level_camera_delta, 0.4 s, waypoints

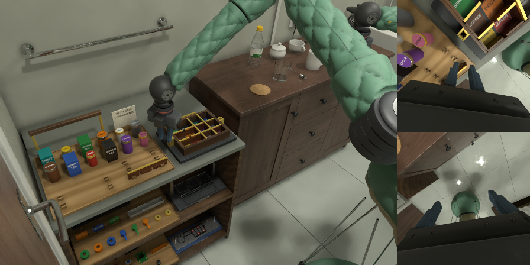R 627 591 1139, 0 100 0, 97 0 26, 110. L -100 754 857, 1 100 0, 91 -1 -42, 24. Base. Camera 1609, 2 65 76, 100 -3 0

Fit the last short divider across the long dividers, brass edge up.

R500500500 L450506440500551500501
